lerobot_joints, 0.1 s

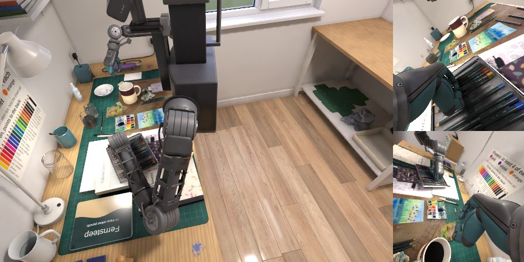R joints 46 82 -39 111 113 -72 -45, 451 -332 989, 0 1 -100, 35 94 1, 5, tips 17 33 106, 18 62 107, 7 43 74, -10 40 66. L joints 13 42 -42 132 42 -70 -1, 356 74 798, 1 1 -100, -51 86 0, 0, tips 18 -36 105, 19 -54 108, 6 -45 63, -10 -42 56. Torso joints 365. Base. Camera -42 733 1678, 4 -67 -75, -100 -1 -5
{"right_j1.pos": 46.3, "right_j2.pos": 81.5, "right_j3.pos": -39.2, "right_j4.pos": 111.2, "right_j5.pos": 113.3, "right_j6.pos": -71.8, "right_j7.pos": -44.9, "right_grip.pos": 5, "right_thumb_x.pos": 17.2, "right_thumb_y.pos": 32.5, "right_thumb_z.pos": 106.0, "right_index_x.pos": 18.0, "right_index_y.pos": 62.0, "right_index_z.pos": 107.5, "right_middle_x.pos": 6.6, "right_middle_y.pos": 43.2, "right_middle_z.pos": 74.3, "right_ring_x.pos": -9.9, "right_ring_y.pos": 40.1, "right_ring_z.pos": 65.6, "left_j1.pos": 12.6, "left_j2.pos": 42.5, "left_j3.pos": -41.7, "left_j4.pos": 132.5, "left_j5.pos": 41.7, "left_j6.pos": -69.5, "left_j7.pos": -0.9, "left_grip.pos": 0, "left_thumb_x.pos": 18.0, "left_thumb_y.pos": -36.4, "left_thumb_z.pos": 105.3, "left_index_x.pos": 19.2, "left_index_y.pos": -53.9, "left_index_z.pos": 107.6, "left_middle_x.pos": 6.4, "left_middle_y.pos": -44.5, "left_middle_z.pos": 63.1, "left_ring_x.pos": -10.0, "left_ring_y.pos": -42.3, "left_ring_z.pos": 56.5, "t1.pos": 365.2, "forward.pos": 0.0, "left.pos": 0.0, "turn_left.pos": 0.0}

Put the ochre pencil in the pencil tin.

{"right_j1.pos": 46.3, "right_j2.pos": 81.5, "right_j3.pos": -39.2, "right_j4.pos": 111.2, "right_j5.pos": 113.3, "right_j6.pos": -71.8, "right_j7.pos": -44.9, "right_grip.pos": 5, "right_thumb_x.pos": 17.2, "right_thumb_y.pos": 32.5, "right_thumb_z.pos": 106.0, "right_index_x.pos": 18.0, "right_index_y.pos": 62.2, "right_index_z.pos": 107.6, "right_middle_x.pos": 6.6, "right_middle_y.pos": 43.3, "right_middle_z.pos": 73.7, "right_ring_x.pos": -10.0, "right_ring_y.pos": 40.4, "right_ring_z.pos": 65.6, "left_j1.pos": 12.7, "left_j2.pos": 42.5, "left_j3.pos": -41.7, "left_j4.pos": 132.5, "left_j5.pos": 41.7, "left_j6.pos": -69.5, "left_j7.pos": -0.9, "left_grip.pos": 0, "left_thumb_x.pos": 18.0, "left_thumb_y.pos": -34.4, "left_thumb_z.pos": 105.3, "left_index_x.pos": 19.2, "left_index_y.pos": -55.9, "left_index_z.pos": 107.6, "left_middle_x.pos": 6.4, "left_middle_y.pos": -44.6, "left_middle_z.pos": 63.0, "left_ring_x.pos": -10.0, "left_ring_y.pos": -42.3, "left_ring_z.pos": 56.4, "t1.pos": 365.2, "forward.pos": -0.2, "left.pos": 0.0, "turn_left.pos": 0.0}
